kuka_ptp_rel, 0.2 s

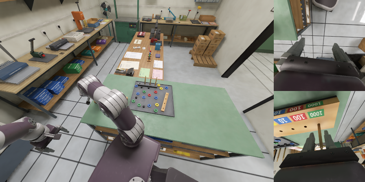R joints 13 32 48 61 -56 36 108, 524 -408 107, 13 -53 -84, 97 24 0, 34. L joints -25 30 3 102 0 45 31, 435 12 212, 0 0 -100, -11 99 0, 94. Torso joints 751. Base. Head -65 50. Camera -24 -72 803, 27 -58 -77, -90 -43 0

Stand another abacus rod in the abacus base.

R: PTP_REL {A1 -0.49, A2 -5.38, A3 2.42, A4 5.23, A5 0.51, A6 -1.90, A7 -0.71}
L: PTP_REL {A1 -0.09, A2 0.01, A3 -0.01, A4 -0.03, A5 -0.05, A6 0.03, A7 0.12}
